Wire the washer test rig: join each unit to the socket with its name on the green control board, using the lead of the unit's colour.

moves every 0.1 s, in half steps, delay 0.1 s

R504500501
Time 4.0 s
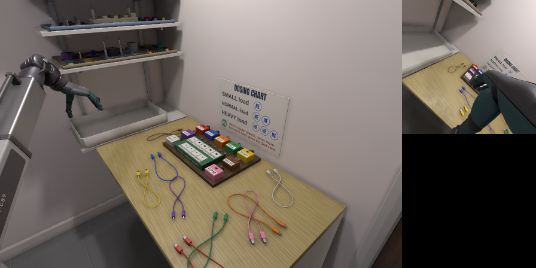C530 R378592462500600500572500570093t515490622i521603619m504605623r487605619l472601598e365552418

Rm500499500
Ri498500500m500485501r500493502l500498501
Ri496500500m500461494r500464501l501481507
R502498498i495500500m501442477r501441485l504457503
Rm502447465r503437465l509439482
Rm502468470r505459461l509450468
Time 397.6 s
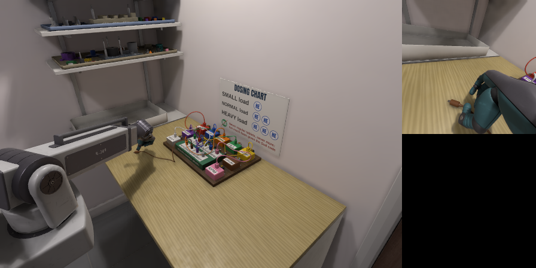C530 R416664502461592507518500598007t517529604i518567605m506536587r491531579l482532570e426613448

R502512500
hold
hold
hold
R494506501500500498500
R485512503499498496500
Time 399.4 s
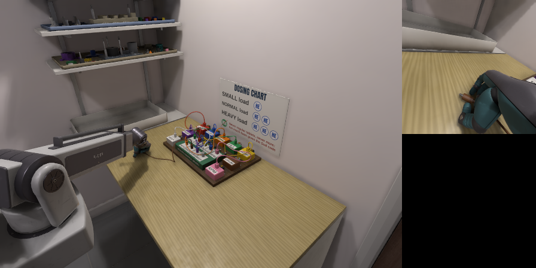C530 R409675503467594506517500599006t517530604i518566605m506536587r491531579l482532570e419622450

Ri501495499
hold
Rt500502500i500495499
Rt500502499i500496498m500500499r500500498
Rt501511494i502488492m500499496r500499496l501500497
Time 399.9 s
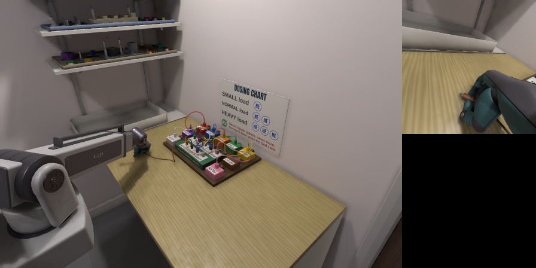C530 R409675503467594506517500599000t518534604i519560604m506536587r491531579l482532570e419622450

Rt502519488i504482486m500498496l501499496
Rt502520488i504481486m500498496r500499496l502499496
R502496500t502515492i503486491m500498496r500499496l502499496
R502492500t501510495i502490494m500498496r500499496l501500496
R502484500t501509496i501491495m500499496r500499496l501499496
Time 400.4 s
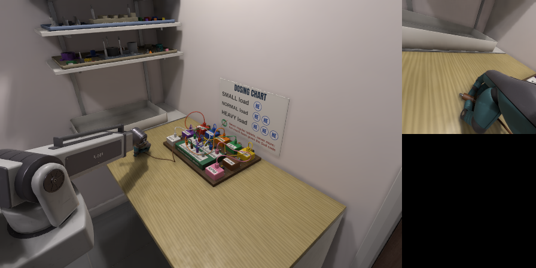C530 R409675503467594506517500599000t517536603i519558603m507534582r491530575l483531565e419622450

R504476499t501509495m500499496r500499496l501499496
R504468499m500499496r500499496l500499496
R502464500i502489493m500499496r500499496
R502468500m500499496r500499496
R502478500m500499496r500500496l500501499
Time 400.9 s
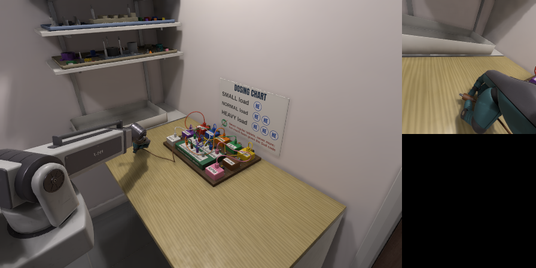C530 R409669503467594506517500599000t517536604i519559604m507532576r491529570l484530559e419616449

R502488500m500500497r501500496
R502494500
Rm500501498r500500496l500501500
hold
hold
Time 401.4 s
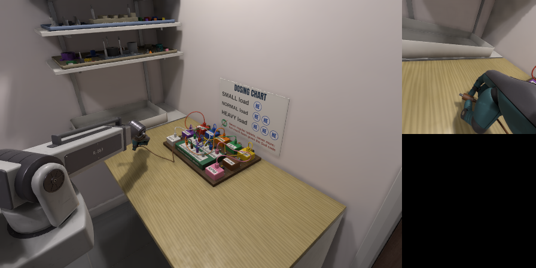C530 R409666503467594506517500599000t517536604i519559604m507532571r492528565l483531557e419614449

R508488500t501513492i503485490
R515474497498500498500t502515491i504484489
R528450496499500494500
R540430495498498491500m500500499
R548416495498498489500
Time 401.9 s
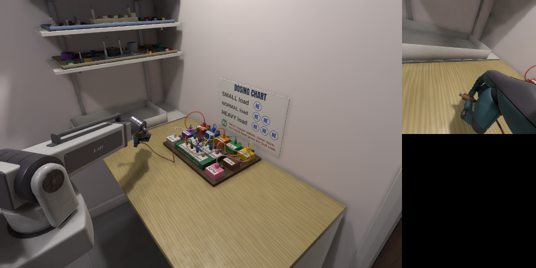C530 R413658503470595505517500599000t517536604i519558604m507532570r492529564l483531557e420609449

R553410494498500489500t503518488i505481486
R555408492497500487500t503521485i505479483
R557408493497500487500t504524482i506477480
R557410495497500487500t504527478i506475476
R559410493499498487500t505529476i507474473
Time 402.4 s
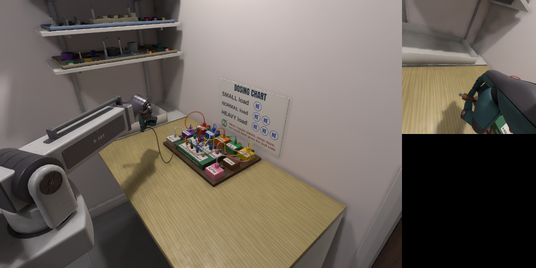C530 R427635500480598503517500599000t517536604i519558604m507532570r492529564l483531557e427589448

R561410492497498485500t505530474i507473471
R565410492497500485500i507473471
R567412493497500485500
R570418491498498483500
R574424490498498483500
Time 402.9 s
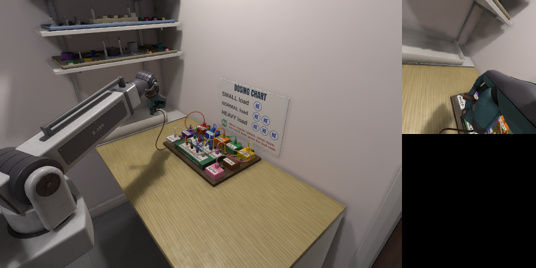C530 R444611498493600501516500599000t517538603i519559603m507532570r492529564l483531557e436569448

R576430491496500483500
R578438491496500481500
R582446490496500481500
R587458487497498479500
R593468487497498477500t506527477i507473474l501500500
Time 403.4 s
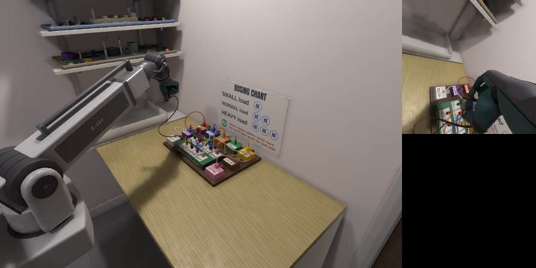C530 R464595495510599498515501599000t517538603i519559603m507532570r492529564l483531557e446553448

R596486483497500477500t505524481i506475479r500500498
R595500481497500477500t505525480i506475478
R592518474495500476500t505527476i507473474
R589532469495498476500t505529474i507472472
R588546467497498477500
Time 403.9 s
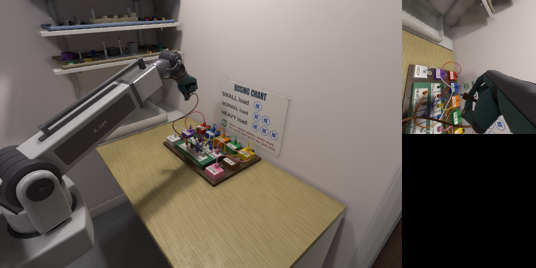C530 R489594489530595494514502599000t517538603i519559603m507532570r492528564l483531556e459551446

R586556466497500479500t505528475
R579564467497500479500
R573568469496500481500
R568570471498500481500
R568572472498500481500
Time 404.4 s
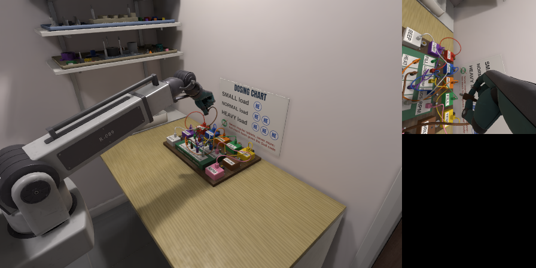C530 R510609480547588491514502599000t517538603i519559603m507532570r492528564l483531556e469565439

R568572472498498483500
R568572472496498483500
R566574472496500483500
R565572474498500483500
R565574474498500483500
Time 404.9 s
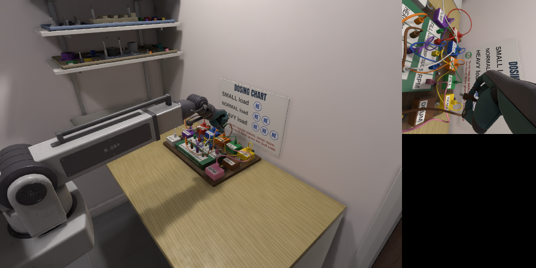C530 R528628473560579489514503599000t517538603i519559603m507532570r492528564l483531556e478584434

R562574473498500483500
R552574479497500485500
R539574484498498489500
R520566492
R509556496500500498500
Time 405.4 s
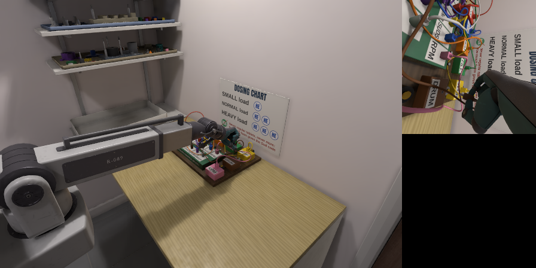C530 R542647467569571488513503599000t517538603i519559603m507532570r492528564l483531556e486603430

R502536498t505526479i506474476
R500522500t505522483i506476481m500499498r500500497l500500498
R500510500t504519487i504479485
Rt503515490i503483489
Rt502514491i503484489r500500499l501500500
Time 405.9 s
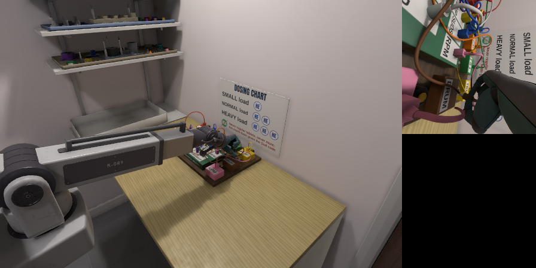C530 R542654467570571488513503599000t517538604i519559604m507532568r492528562l483531554e487611430

Rm500501501l501500501
hold
hold
R502500502502494498500r499501500l500500502
R500500502503486497500
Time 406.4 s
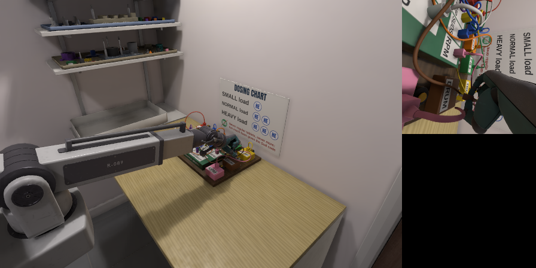C530 R542654467570571489513503599000t517537604i520559604m507532569r492528562l483531555e487611430

R500500500505478495500
R500500500508472494500
R502500500506468491500t503516489i503482487m500500501
R502498502504466491500t504519486i504480484
R502498502504466493500t505522483i505477481
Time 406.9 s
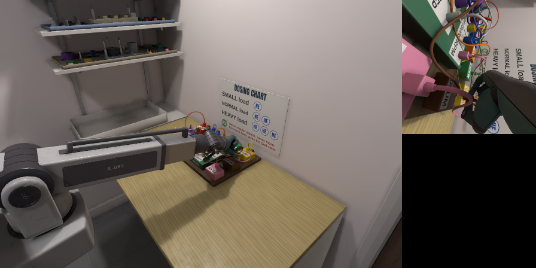C530 R542654468574566508490499600000t517537604i519559604m507532569r492529563l483531556e489613423

R500500502504466493500t505525480i506476478
R500502502504464493500t505527477i507474475
R500502502503466495500t505530474i508473472
R500500500503472497500
R500500500502480498500t504528476i507473474
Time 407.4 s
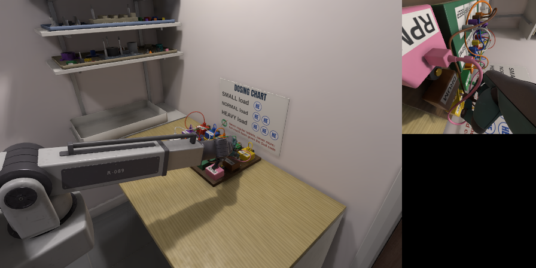C530 R541653469572561532461497592000t518537603i519558603m507532570r492529563l483531556e497615416

R502500500500490498500t504525480i507475478m500500499r500500498l501500500
R502502500500496498500t503521484i505478482m500499498r500499497l501500498
Rt502517488i504481486
Rt502514491i503484490r500500499l501500500
Ri503484489
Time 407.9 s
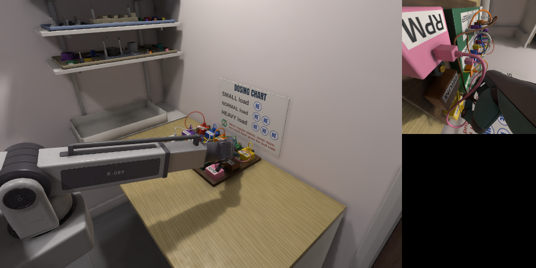C530 R541653469571560538454497589000t517537604i519559604m507531568r492528561l483531554e499616415

Rm500501501l500500502
hold
R502502500
R502506500
R502510500500500502500
R502510500
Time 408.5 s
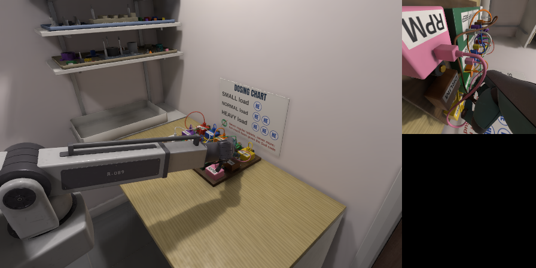C530 R541654469571560538454497589000t517537604i519559604m507532569r492528562l483531555e500616415

R502512500
R502512500
R500512500
R498512500
R497510497m500500501r499500500l501500502
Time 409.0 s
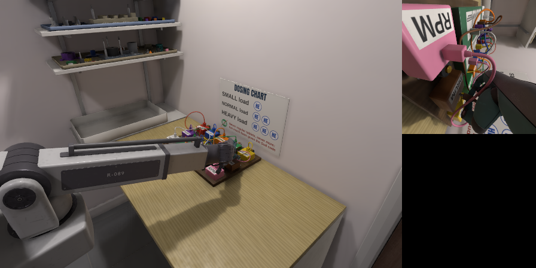C530 R541657469570560538455497589000t517537603i519559604m507532569r492528562l483531555e500619415

R497508497t504518488i504480486
R498506498t505521485i505478483
Rt505524482i506476479
Rt506527478i507474476
Rt507529475i508473473
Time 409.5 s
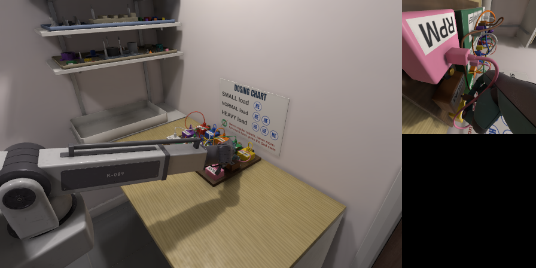C530 R540657469570560538455497589000t516537603i519558604m507532570r492528563l483531556e499619414

Rt507530473i508472471
hold
hold
R498506498
R495508497
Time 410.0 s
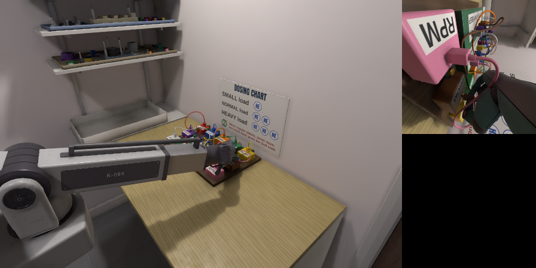C530 R540657469570561538455497589000t515538603i519559603m507532570r492528563l483531556e499619414

R495514497
R498518498
R500520498
R502522498i507473475
R505518497
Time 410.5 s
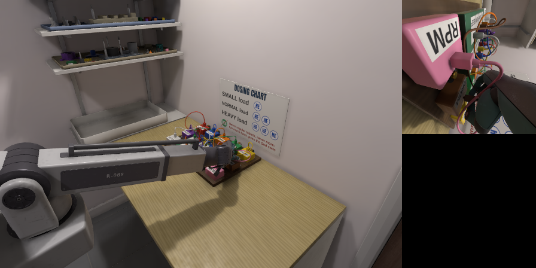C530 R539659469570561538455497589000t511539603i519558601m507532570r492528563l483531556e498621414

R504514499
R504506499
R504502499
R504502499
hold
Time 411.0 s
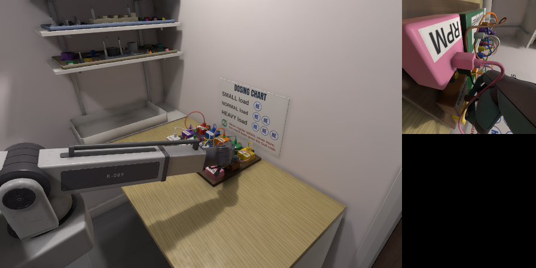C530 R539659469570561538455497589000t511539602i520558601m507532570r492528563l483531556e499621414

hold
R505502497
hold
R507506495
R507510495
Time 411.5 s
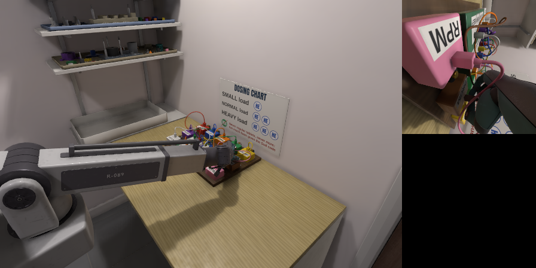C530 R539659469570561538454497589000t512538603i520558601m507532570r492528563l483531556e499621414

R507514495
R505518497
R505520497
R505522497
hold
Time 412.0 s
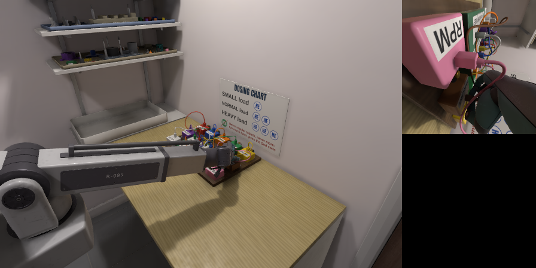C530 R540660469570561538455496589000t511539602i519558601m507532570r492528563l483531556e499622414

R507518497t512528476
R507512497
R507508497
R506508499498498498500
hold
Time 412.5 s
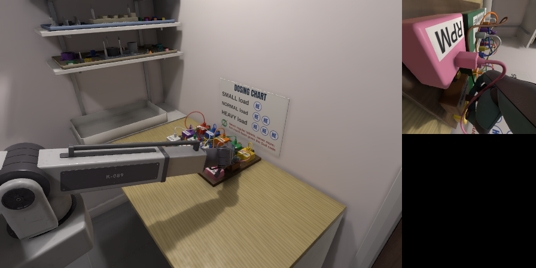C530 R540660468569561538455496589000t511539602i520559600m507532570r492528563l483531556e499622414

hold
Rt511528477i506473478l500500501
Rt510521484i505478486m500500503r500500503l501500503
Rt507506496i501493498m500502511r500502510l500500508
Rt505492501i498506504m500502510r500501508l500501511
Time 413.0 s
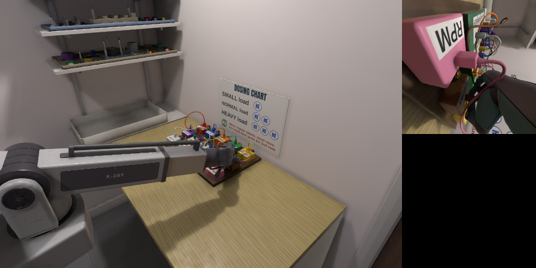C530 R540660468569561538454497589000t511539603i519559601m507532571r492528565l482531557e499621414

Rt506489502i498508504m499504513r500501506
Rt504488502i498508504r499501505
Rt504491501i499506502m499503507r499502506
Rt503496500i500501500m500502506r499502507l500501502
Rt501500500m500502506r499503507l500501502
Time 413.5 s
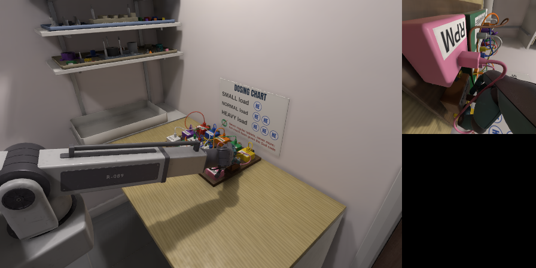C530 R540660468570560538454497589010t518526604i517568606m506535582r491530576l482531567e499622414

R502504500t501501499m500502506r500503506l500501503
R497500497t501502500m500503506
R489492493t500502500i500499500m500503506
R484484490
R481476485t499501500m500499499r500499498
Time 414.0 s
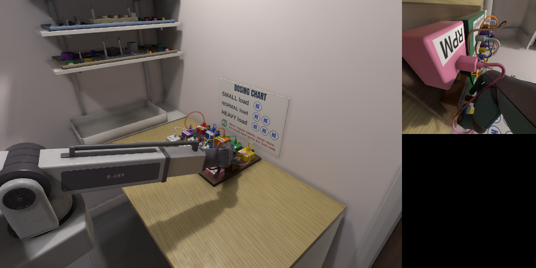C530 R538659467570561538454497589009t519528604i518567605m506538590r491533582l482533570e498621413

R482472481t499501500r500498496
R484468480m500498497
R488468479
R490466479
R490462479
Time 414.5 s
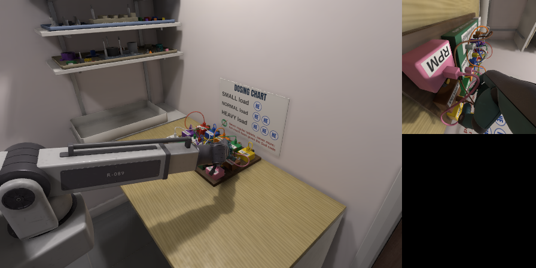C530 R534651462570561538454497589007t518529604i518566605m507536587r491532579l482533570e493614408

R487454476
R488448473
R486446472
R487450475
R490462481
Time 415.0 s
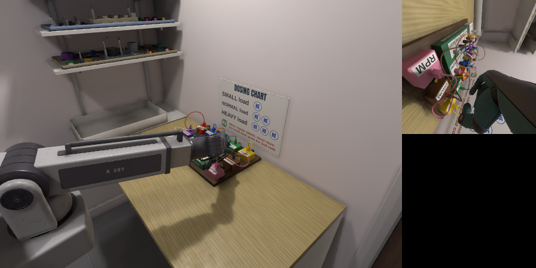C530 R530638455570561538454497589007t518529604i518566605m507536587r491532579l482533570e488604402

R495474487
hold
hold
R502500502
hold
hold
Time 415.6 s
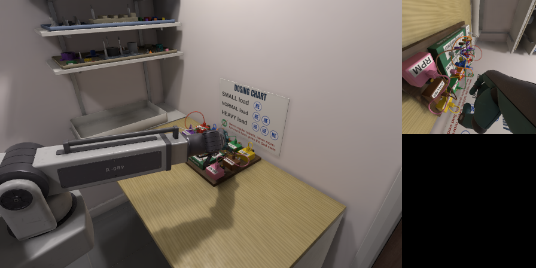C530 R528634453570561538454497589007t518529604i518566605m507536587r491532579l482533570e486599399

hold
R506514512
R511528523
R519542535
R521552542
R521554544
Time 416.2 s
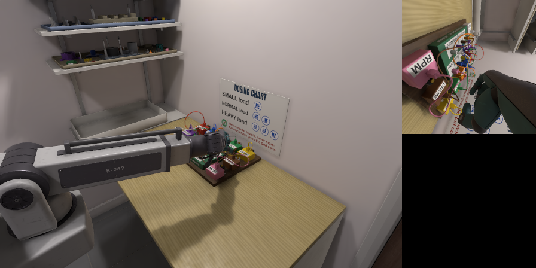C530 R530638457570561538454497589007t518529604i518566605m507536587r491532579l482533570e489603403

R520552539
R520546529
R519542523
R516534518
R515530514
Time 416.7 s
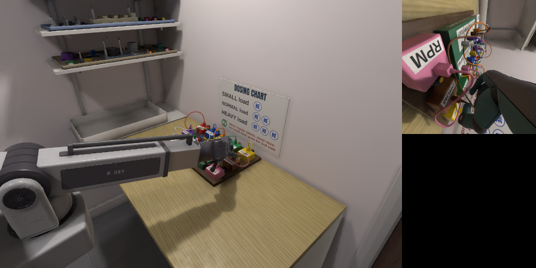C530 R536651466570560538454497589007t518529604i518566605m507536587r491532579l482533570e495614411

R514524511
R514520509
R511516507
R509512504
hold
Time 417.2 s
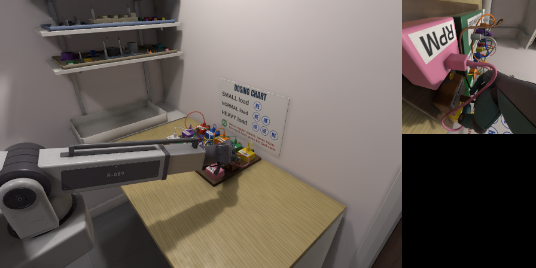C530 R539657469570561538454497589007t518529604i518566605m507536587r491532579l482533570e498619414

hold
hold
R504502501
R506504501t500501500i500498500
Rt500505500i501495499
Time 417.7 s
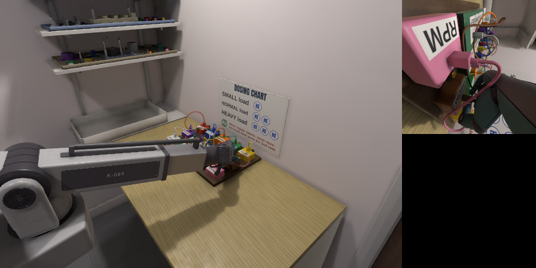C530 R540658469570561538454497589007t518529604i518566605m507536587r491532579l482533570e499620415

R504504501
Ri501495499
Rt500502500i500495499
Rt500497500i500495499
Rt500498500i500499500
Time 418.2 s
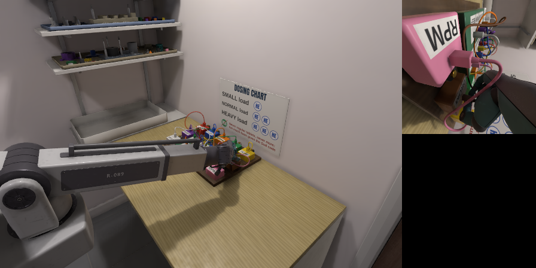C530 R540658469570561538454497589000t517533604i519559604m507536586r491532578l482532570e499620415

Rt502513493i503487492m500500499r500499497l501500499
Rt503526484i505478481m500498496r500499496l501499496
Rt505532475i508473471m500498496r500499496l502499496
Rt505532474i508473472m500498496r500499496l502499496
R502506502i507474474m500498496r500499496l502500496
R503510503m500499496r500499496l501499496
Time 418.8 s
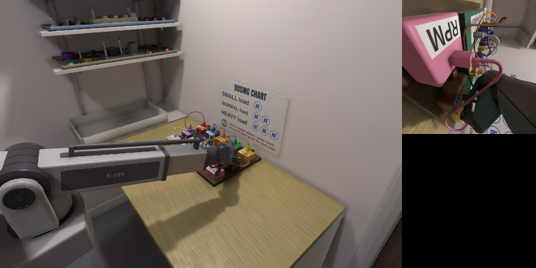C530 R540659469570561538454497589000t518535604i520556601m507534582r491530575l483531566e499620415

R503516503t505531472m500499496r500499496l501499496
R503520503m500499496r500499496l500499496
Rm500499496r500499496
R503518505m500499496r500499496l500500498
R505516505m500499496r500500496l500501498
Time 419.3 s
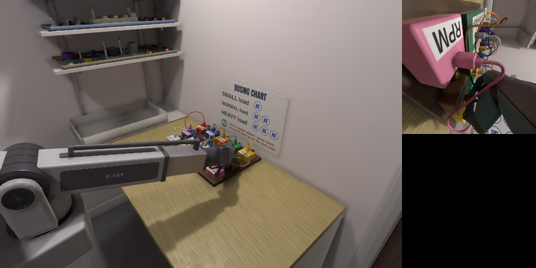C530 R540659469570561538454497589000t514537604i519558602m507532576r492529569l483530559e499621414

R505512505m500500497r500500496
R505508505
R505504505m500501498r500500497
hold
R503504503
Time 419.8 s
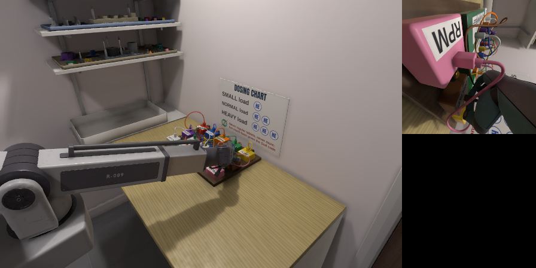C530 R540659469570561538454497589000t514537604i519558601m507532571r492529565l483531557e499621415

R503504503
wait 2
Rt508527477i506475478m500500499r500500497l501500500
Rt507524482i505477483m500499498l501500498
Rt506520485i504480486m500499497r500500496
Rt505516489i503483490l500500498
R505502503t504512492i502487493m500499497r500499497l500499498
R505500503t504507495i501491496r500499497
